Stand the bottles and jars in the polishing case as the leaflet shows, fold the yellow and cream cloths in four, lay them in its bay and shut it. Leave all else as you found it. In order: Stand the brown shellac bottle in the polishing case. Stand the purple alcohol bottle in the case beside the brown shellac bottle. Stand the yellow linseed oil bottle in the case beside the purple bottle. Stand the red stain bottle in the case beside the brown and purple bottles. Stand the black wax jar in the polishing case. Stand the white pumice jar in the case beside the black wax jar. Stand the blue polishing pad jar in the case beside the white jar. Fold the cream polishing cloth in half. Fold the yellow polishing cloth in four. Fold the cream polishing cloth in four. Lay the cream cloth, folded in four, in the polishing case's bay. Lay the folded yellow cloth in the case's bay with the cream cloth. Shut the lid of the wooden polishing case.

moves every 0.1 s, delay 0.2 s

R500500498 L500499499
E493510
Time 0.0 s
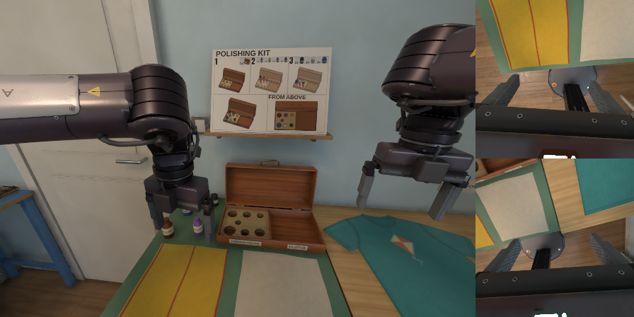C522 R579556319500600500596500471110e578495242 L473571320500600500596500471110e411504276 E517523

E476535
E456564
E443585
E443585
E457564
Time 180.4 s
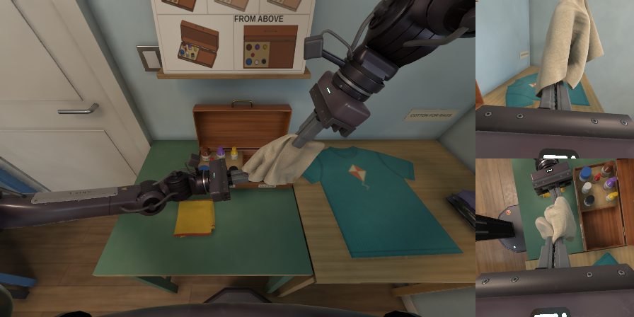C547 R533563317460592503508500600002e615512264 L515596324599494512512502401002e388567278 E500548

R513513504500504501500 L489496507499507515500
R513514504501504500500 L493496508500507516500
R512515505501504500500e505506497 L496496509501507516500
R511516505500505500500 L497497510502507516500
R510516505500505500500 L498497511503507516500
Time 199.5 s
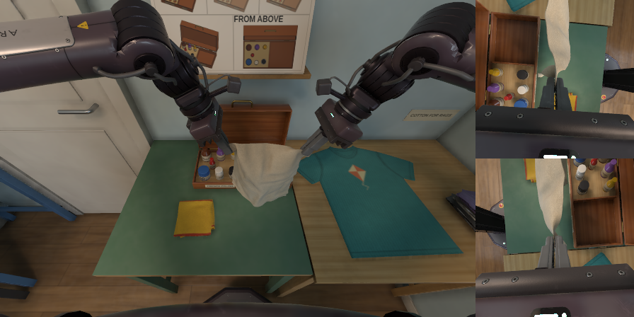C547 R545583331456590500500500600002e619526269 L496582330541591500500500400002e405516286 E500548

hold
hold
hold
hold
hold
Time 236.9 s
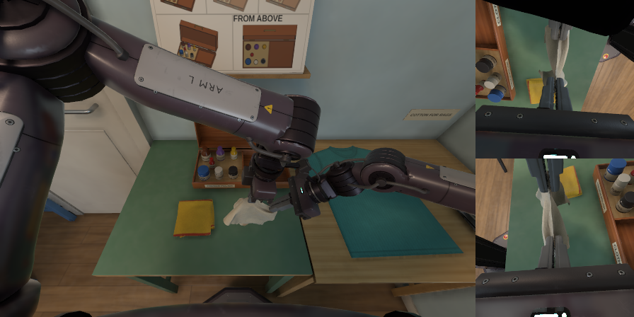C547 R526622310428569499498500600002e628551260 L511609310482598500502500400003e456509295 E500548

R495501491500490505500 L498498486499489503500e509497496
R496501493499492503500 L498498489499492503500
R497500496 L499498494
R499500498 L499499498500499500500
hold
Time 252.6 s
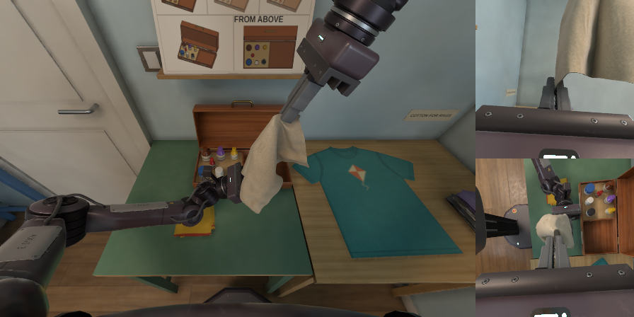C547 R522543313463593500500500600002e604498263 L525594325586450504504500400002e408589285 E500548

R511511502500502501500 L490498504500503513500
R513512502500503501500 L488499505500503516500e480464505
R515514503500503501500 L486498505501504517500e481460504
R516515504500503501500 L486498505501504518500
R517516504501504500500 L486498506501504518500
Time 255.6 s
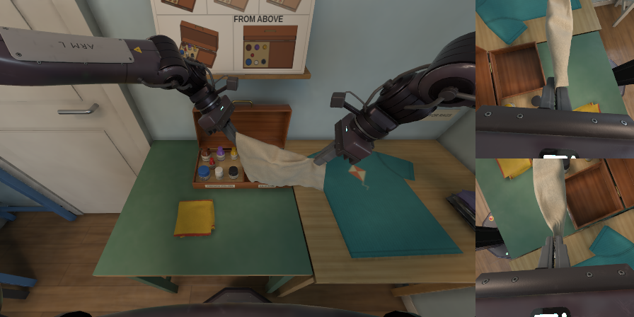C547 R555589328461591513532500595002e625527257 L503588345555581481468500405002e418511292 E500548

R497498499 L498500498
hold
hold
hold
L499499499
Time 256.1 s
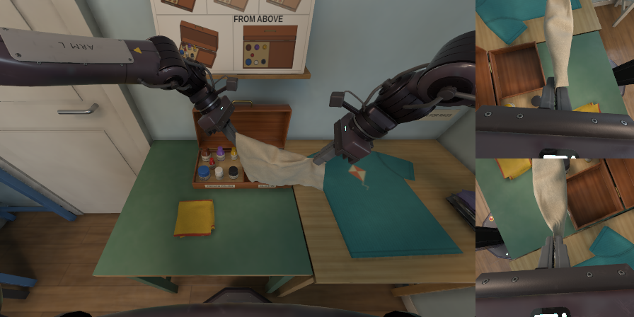C547 R554588328461591513532500595002e625527257 L503589345555581481468500405002e418511291 E500548

hold
hold
hold
hold
hold
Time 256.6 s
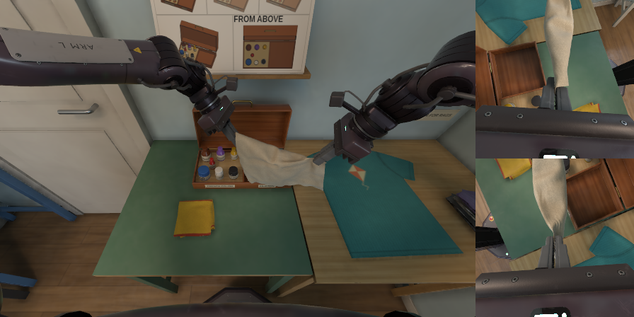C547 R554588328461591513532500595002e625527257 L503589345555581481468500405002e418511291 E500548

R499511498 L499511498
R499524497 L499523497
R499533496 L498533496e497521511
R498537494e503514503 L497537495
R495536487500498500500e504520503 L496537488e493523507
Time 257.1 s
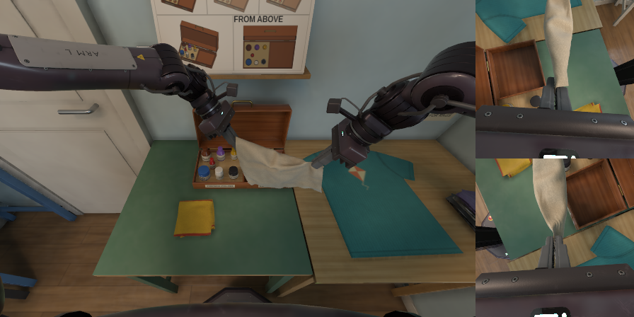C547 R554594328461591513532500595002e625529258 L503594345555581481468500405002e418514293 E500548

R494533480500496499500e504519500 L494533479501500501500e489519504
R493529473500496499500 L492529472
R491525468500495499500 L491525468501500502500
R490523466500494499500 L490523467501500502500e484514496
R491522466500494500500 L490522467501500502500
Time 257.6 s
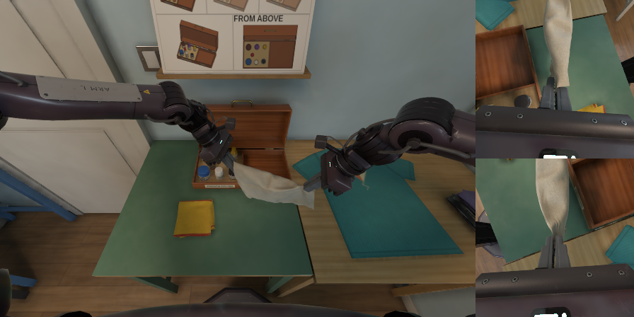C547 R552613319462592511528500596002e628538256 L501613336555582481468500405002e412524295 E500548

R491524467500494500500 L491524468
R491525468500494499500e502513496 L491525469500500502500e487519498
R491526469500495499500e502513498 L491526469500500502500
R492527469500495499500 L491527470501500502500
R492527470500495499500 L492528470e492519498
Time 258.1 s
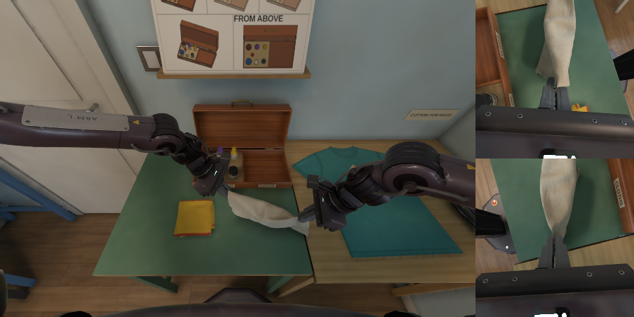C547 R547626302462592507516500599002e630545252 L496626319552584483468500405002e404532293 E500548

R493528472500495500500e500511503 L492529471501500502500e491524498
R493530473500495500500e499511503 L492529473
R493530474500496499500e498512505 L493529475e495521498
R494524479500497499500 L494525479500501501500e496523498
R496517485500497500500 L496518484
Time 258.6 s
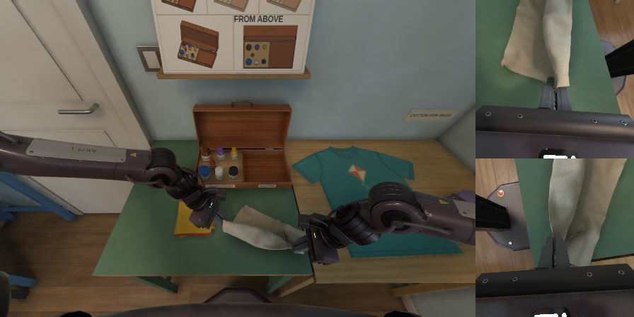C547 R543643286462593503507500600002e631550252 L492642304549586484468500405002e398542291 E500548

R498509492 L497510491501500501500
hold
hold
hold
hold
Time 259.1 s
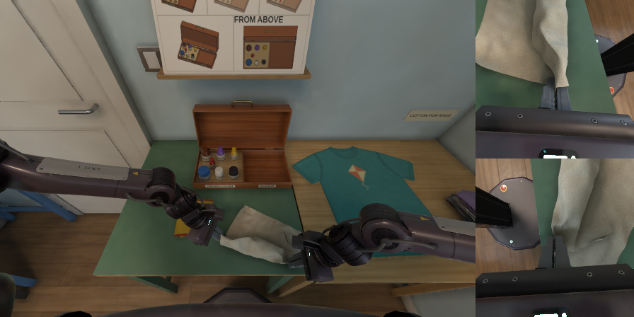C547 R542651280463593501503500600002e630554253 L490651297547587484468501405002e397549290 E500548

hold
L500499500
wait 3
R500499499500500500514
hold
R499499499
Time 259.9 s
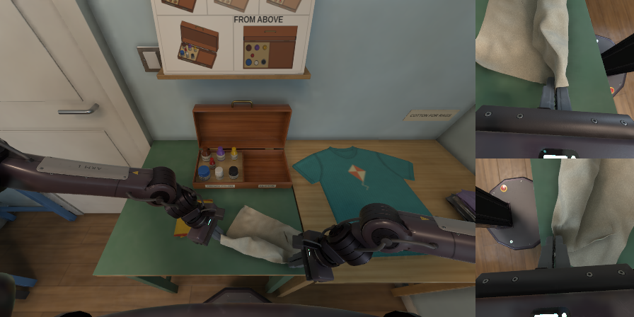C547 R542651280462593501503500600002e630554253 L490651297547587484468500405002e397549291 E500548

hold
hold
hold
R500499499500500500513
hold
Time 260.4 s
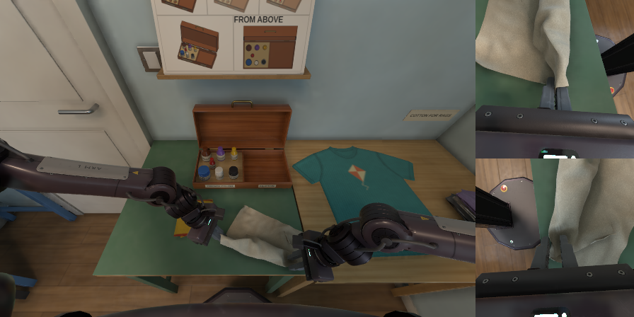C547 R542651280462593501503500600016e630554253 L490651297547587484468500405002e397549291 E500548

R500492499
R499482499
R497478503500498499500
R492480509501493498500
R486487516501489497500
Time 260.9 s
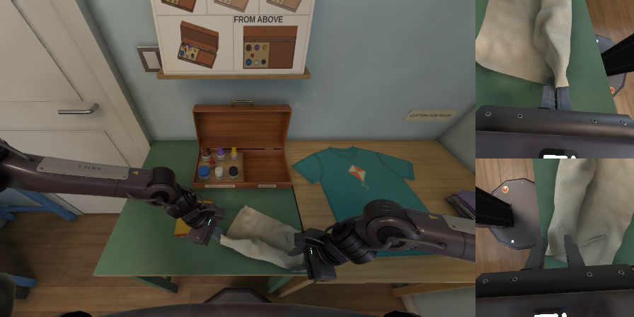C547 R541646280462593501503500600029e631553251 L490651297547587484468500405002e397549291 E500548

R482495521501486497500
R480500523502483497500
R479500523502483496500
R480500522502483496500e469493544
R480500523502483497500e469492538
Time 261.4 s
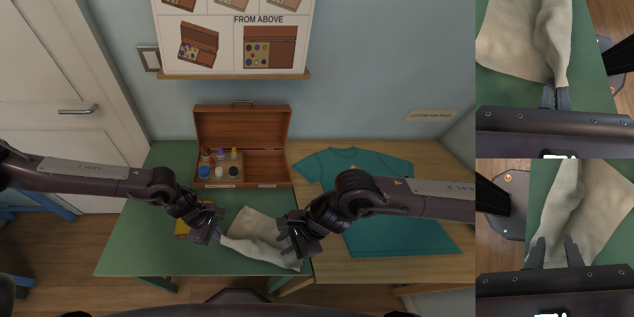C547 R533642290468595495478498597029e623550270 L490651297547587484468500405002e397549290 E500548

R481500523502483497500e467492534
R481500524502483496500
R480501524502483496500
R481502523502484497500
R481500523503484497500
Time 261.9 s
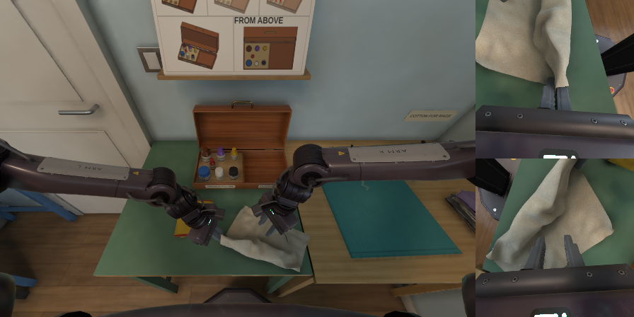C547 R522643304478597489447498585029e605546291 L490652297547587484468500405002e397549290 E500548

R482500523503483497500
R482500523502484497500
R483500522502485497500
R487502517502488497500
R492504511501492498500
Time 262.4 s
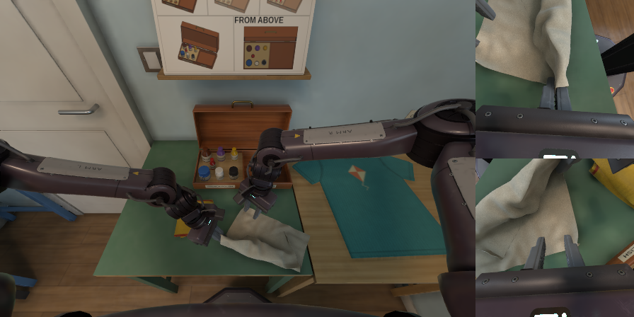C547 R512643317488598487423499564029e586544302 L491652297547587484468500405002e397549290 E500548

R496504505501496499500
R499502501
hold
hold
hold
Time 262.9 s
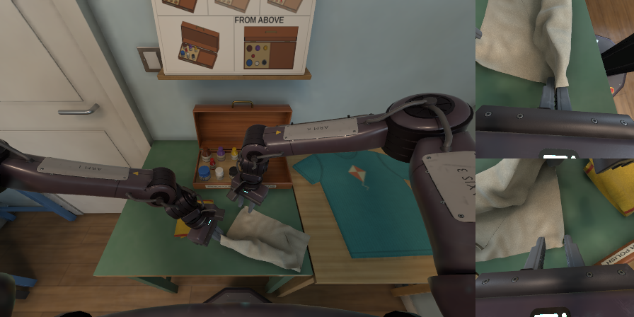C547 R509645321492599487417500556029e576544305 L491652297548587484468501405002e397549290 E500548

hold
R501499499
R502500499
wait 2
R501499499
hold
R500505499
R498515499
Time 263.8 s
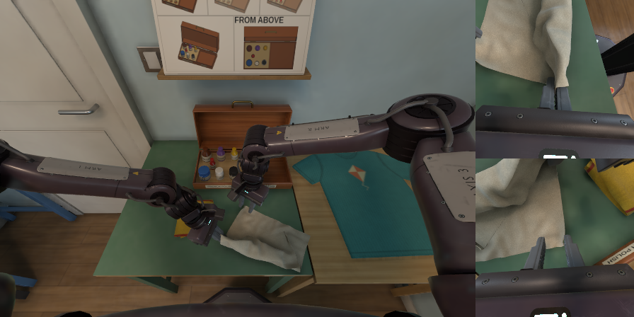C547 R509645321492599487417500556029e577544305 L491652297548587484468501405002e397549290 E500548

R497521499e490509503
R498522500e491510503
R499516500
R501509499
R501504499500500501490
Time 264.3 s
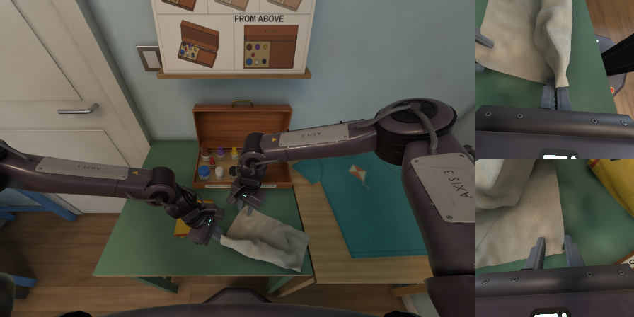C547 R508652322492599487417500556029e574547306 L491651297548587484468501405002e397549290 E500548

R500502499500500501490
R499502500500500500490
hold
R498502501
R496502501500500501490
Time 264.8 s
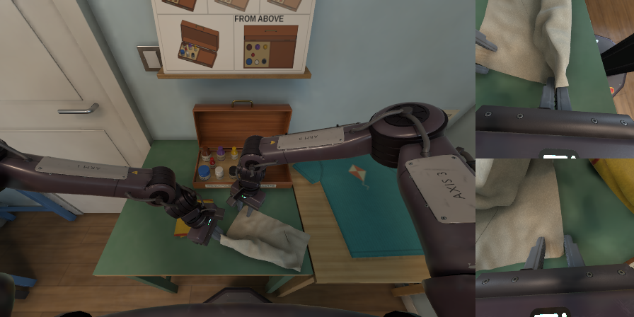C547 R507654322492599487417500556030e573548307 L490651297548587484468501405002e397549290 E500548

R496502501500500501490
R497502501500500501490
R498502501500500500490
R499502500500500500493
R500502499500500501495
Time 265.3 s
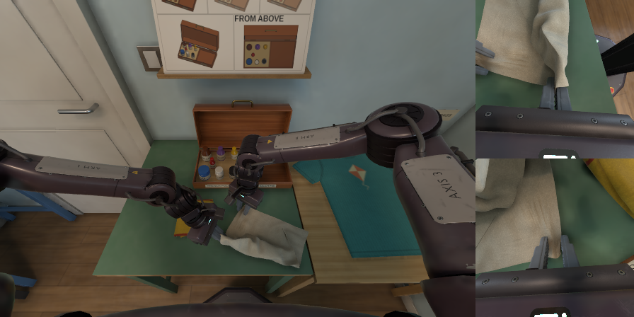C547 R506654323492599487417500556013e571548307 L491651297548587484468501405002e397549290 E500548

R500502499501500501495
hold
R500503499500500500500
hold
hold
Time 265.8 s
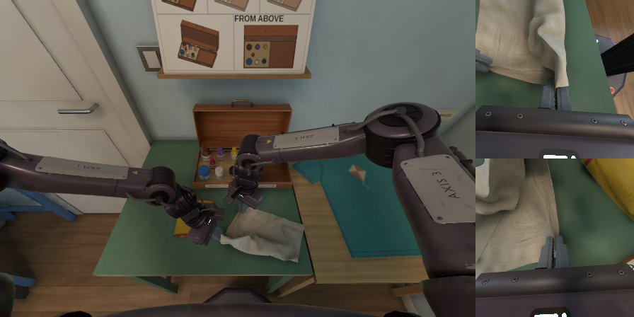C547 R506654323491599487417500556003e571548307 L490651297548587484468501405002e397549290 E500548

hold
R506494500500502501500 L501490501500499500500
R513484500499504501500 L502479504500498500500
R518474500499506501500 L503471506500497501500
R520469500498507502500 L504468508500497501500
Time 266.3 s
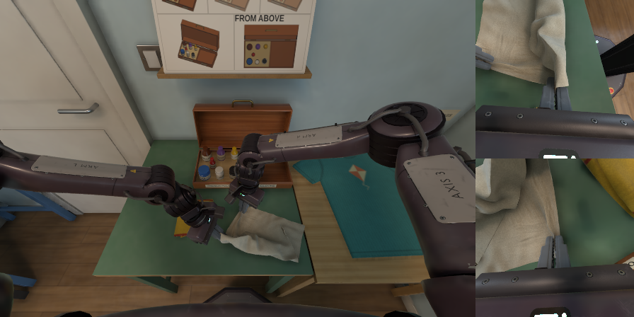C547 R507653323491599487418500557003e573548306 L491648297548587485469501405002e397548290 E500548

R520468500498509502500 L504468510500496501500e500483498
R521469501498511502500 L503468511500496501500e501482498
R521469502498513503500 L502469513500496501500
R521469502497514503500 L503469513500495501500
R520469501497514502500 L504469514500495502500
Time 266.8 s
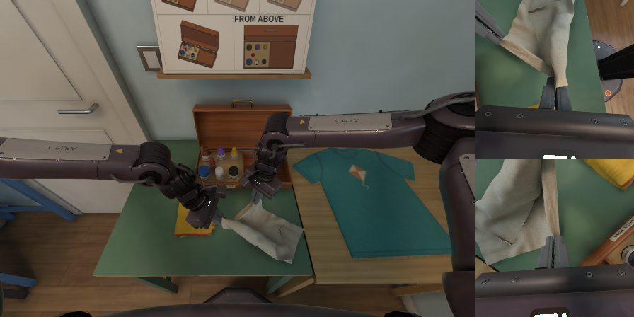C547 R518636324485598486429499570003e587541302 L492631303547587489476500403002e395540287 E500548

R520468502497515502500 L503469515500496502500
R518468502498515503500e521489483 L503470515500496502500
R517467502498514504500 L503470516500496501500
R515466503498513504500 L503470516501496501500e507484500
R514466503499513504500 L503470516501496502500e508483501
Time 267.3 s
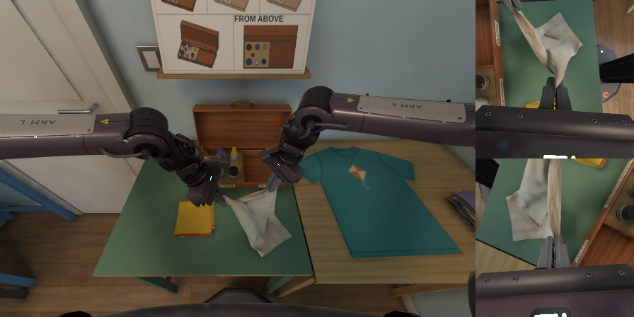C547 R528619326475596487451500587003e602535292 L493614312545589493485500401002e396532286 E500548

R514466503499514504500 L503471516500496502500e509485502
R514465504498514505500 L503470516500496501500e509485501
R513465504498513505500e512489483 L502470516500496501500e509487501
R513466504499513504500e510487482 L502471516500495502500e510487502
R513467503499513504500e509490483 L502471515500495502500
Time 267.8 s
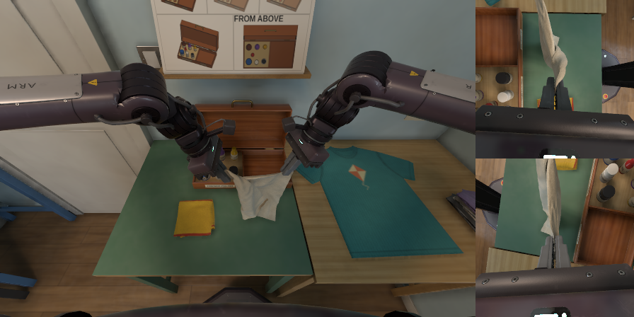C547 R536600328464593492476499597003e613532281 L495598321544590497492500400002e399524286 E500548

R512469503499513504500e507490485 L502472514500496501500
R510475502499510503500e504491489 L501476513501497501500
R507484501499506502500 L501481510501498501500
R503492501500503501500 L500490505500498501500
R500497500
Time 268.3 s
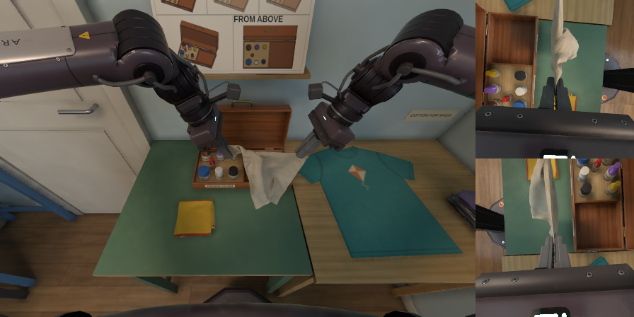C547 R543584331456590499498500600003e618526271 L496583330541591500500500400002e404517286 E500548

R499499499500500499500 L498499499500500500500
hold
hold
hold
hold
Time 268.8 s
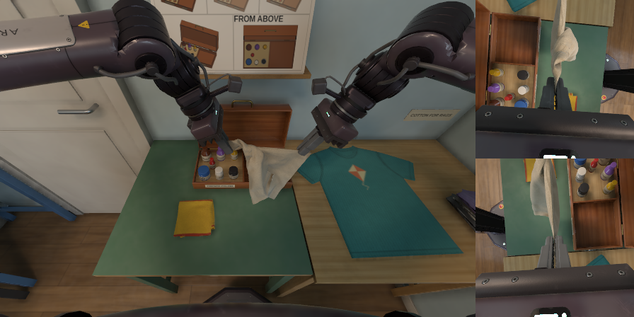C547 R543583331456590500499500600003e619526270 L496582331541591500500500400002e406515286 E500548

hold
hold
hold
hold
hold
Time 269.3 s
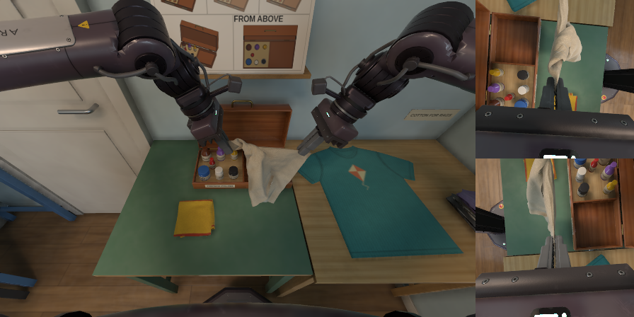C547 R543583331456590500499500600003e618526270 L496582331541591500500500400002e405515286 E500548

hold
hold
hold
hold
hold
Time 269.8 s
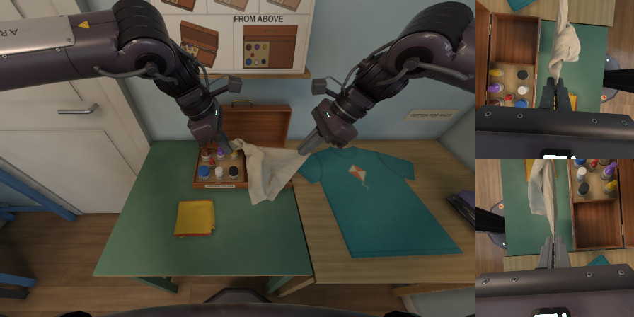C547 R543583331456590500499500600003e618526270 L496582331541591500500500400002e405515286 E500548

hold
hold
hold
hold
R500500499 L499500500504501499500
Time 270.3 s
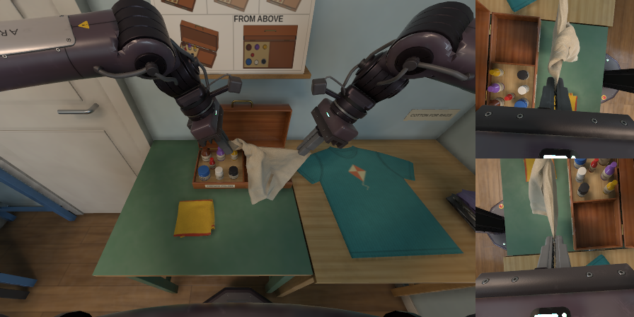C547 R543583331456590500499500600003e618526270 L496582331541591500500500400002e405515286 E500548

R500500500 L499501501508503497500
R501500501500500499500 L499502502512505496500
R500500501 L498502502515505495500
R500500501 L498501502517506495500
R501500501500501499500 L498501502517506494500
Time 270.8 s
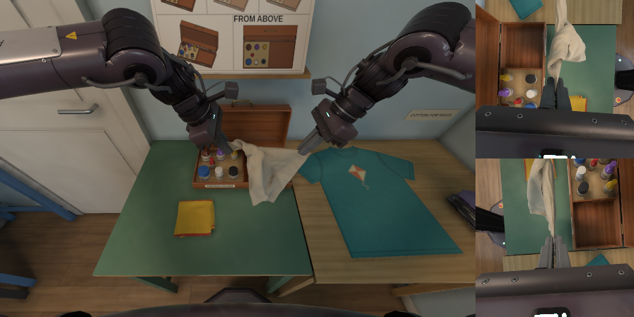C547 R543583332457590499499500600003e618526271 L496583332545589510495514401002e402517285 E500548

R501500501 L499501503517506494500
R501500501500500499500e496495503 L499501503517506495500
R501501501e495492502 L499501502517506495500
R501501501500500498500e496493502 L499501502517507494500
R501500501e496495503 L498500502517507494500
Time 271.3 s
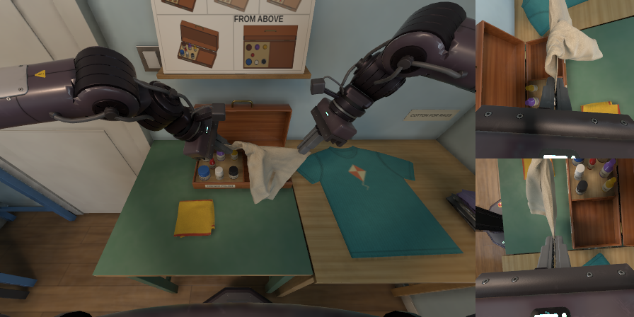C547 R544584333458591499500500600003e617525271 L496584334555577531487545412002e392523278 E500548

R501500501 L498500502517506495500
R502500501 L498501502517506495500
R502500501500500499500 L499500502518506494500e487517486
R502501501 L498500501518506494500
R503501500 L497500501517506495500
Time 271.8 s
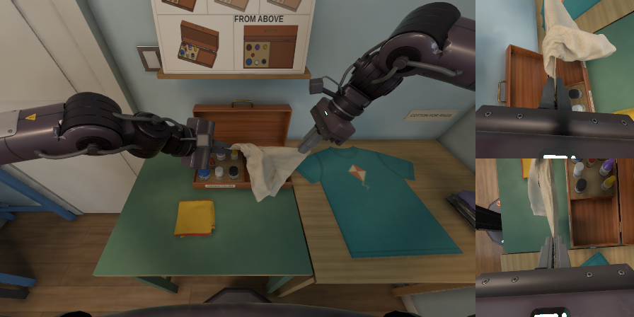C547 R544584334459591499499500600003e616523272 L497584335567558546483572432002e383533272 E500548

R503500500500500498500 L497500501517506495500
R503500501 L497499501517507494500
L497500500517507494500
R503501501 L497500500517506494500
R503501501501501498500 L497500500517506495500
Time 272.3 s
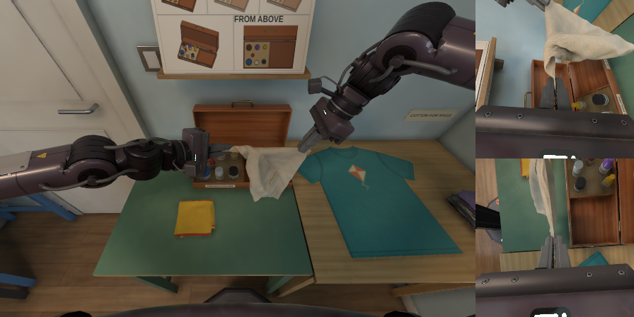C547 R545585335460592499499501600003e616523273 L497585336578535552485591461002e378542265 E500548

R503500501 L496500500518507495500
R504500501 L496500499518507494500
R504500501500500498500 L496500499517506494500
R503500501 L496500499517506495500e505507508
R503500501 L496501499516506495500
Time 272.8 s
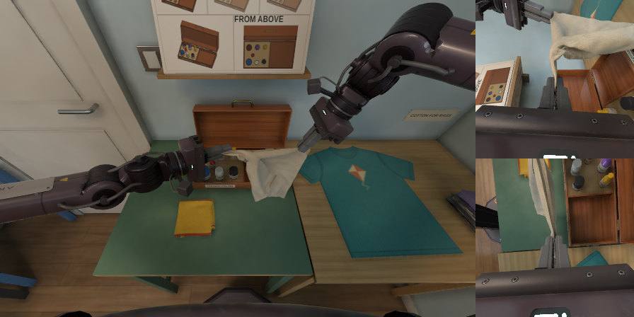C547 R545585336461592500499500600003e615523273 L497585337586510550492599493002e377549264 E500548

R504501501 L496500499513505496500
R504500501 L497500499509503497500
L497500498505502498500
hold
R502500499
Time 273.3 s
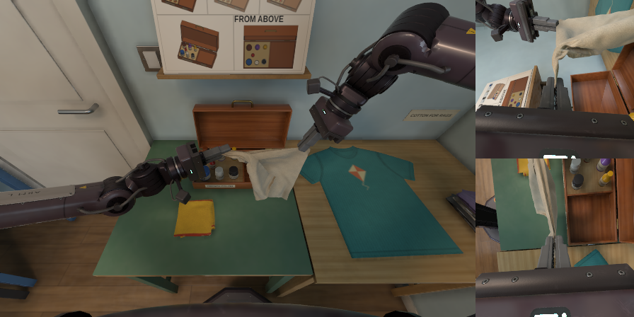C547 R546585337461592500499500600003e615522274 L496585336590493543500599516002e379553267 E500548

hold
hold
hold
hold
hold
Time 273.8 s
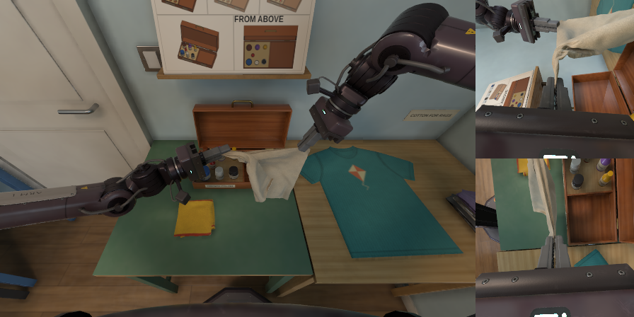C547 R546586337461592500499500600003e615522274 L496585336590492542500599517002e379553268 E500548

hold
hold
hold
hold
hold
